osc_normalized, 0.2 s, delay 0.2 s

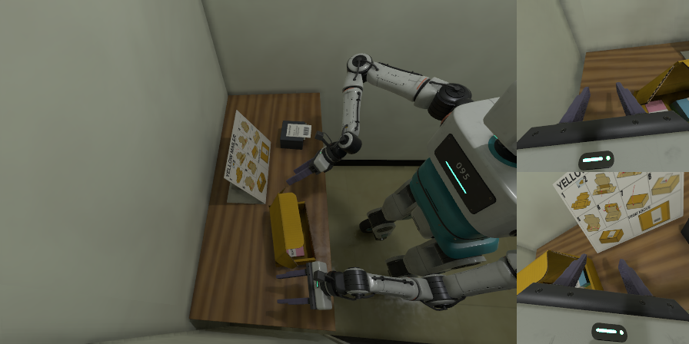R 540 -224 150, 73 -3 -69, -50 -71 -49, 78. L 670 171 124, 80 -11 -59, -14 -99 0, 64. Base. Camera 660 260 1061, 2 -51 -86, -98 15 -11

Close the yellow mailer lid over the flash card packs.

[0.153, -0.033, 0.046, 0.088, -0.070, -0.126, -0.21, 0.000, 0.000, 0.000, 0.000, 0.000, 0.000, 0.01, 0.000, 0.000, 0.000]
